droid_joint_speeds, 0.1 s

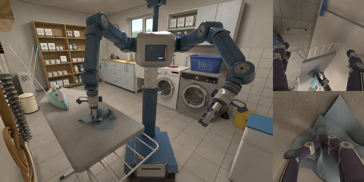R joints 119 24 90 154 28 -19, 542 -372 906, 0 -1 -100, -94 -34 0, 0, tips 0 -5 143, 12 11 148, -12 12 148. L joints 108 4 54 46 -52 110, 729 128 1012, 20 -57 -79, 75 -43 50, 126, tips 0 75 145, 12 -74 147, -12 -74 147. Torso joints 838. Camera 1152 -136 1296, -94 -1 -34, -1 100 0

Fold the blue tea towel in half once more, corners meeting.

[0.21, -0.15, 0.20, -0.56, 0.03, 0.54, 1.00, 0.000, 0.000, 0.000, 0.000, 0.000, 0.000, 0.000, 0.000, 0.000, 0.00, 0.01, 0.01, 0.00, 0.00, -0.01, 0.00, 0.000, 0.000, 0.000, 0.000, 0.000, 0.000, 0.000, 0.000, 0.000, 0.001]
